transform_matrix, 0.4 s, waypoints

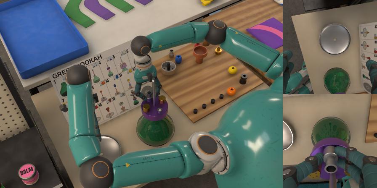R 452 143 208, -17 4 -98, -17 -99 -1, 16, tips 0 -17 145, 12 16 145, -12 16 146. L 452 404 274, 1 0 -100, 93 -36 1, 126, tips 0 75 145, 12 -74 147, -12 -74 147. Base. Camera -228 661 1231, 53 -37 -76, -63 -78 -5
right matrix: 0.970 -0.170 -0.175 0.452 -0.166 -0.986 0.036 0.143 -0.179 -0.006 -0.984 0.208; gripper: 0.016; thumb: 0.000 -0.017 0.145; index: 0.012 0.016 0.145; middle: -0.012 0.016 0.146
left matrix: 0.358 0.934 0.007 0.452 0.934 -0.358 0.002 0.404 0.004 0.005 -1.000 0.274; gripper: 0.126; thumb: 0.000 0.075 0.145; index: 0.012 -0.074 0.147; middle: -0.012 -0.074 0.147
base: 0.000 0.000 0.000

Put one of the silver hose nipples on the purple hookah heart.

right matrix: 0.969 -0.167 -0.182 0.448 -0.164 -0.986 0.029 0.144 -0.185 0.002 -0.983 0.193; gripper: 0.002; thumb: 0.000 0.010 0.130; index: 0.012 -0.004 0.136; middle: -0.012 -0.007 0.136
left matrix: 0.358 0.934 0.006 0.453 0.934 -0.358 0.002 0.404 0.004 0.005 -1.000 0.273
